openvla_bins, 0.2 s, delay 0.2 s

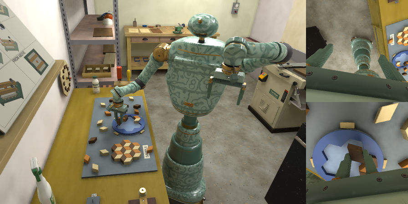R -230 122 1422, -3 85 52, -93 -22 31, 29. L 295 -15 877, -3 85 52, -92 -23 31, 110. Base. Camera 935, 4 -85 -52

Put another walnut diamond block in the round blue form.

128 137 133 128 128 128 49 128 128 128 128 128 128 255 128 128 128
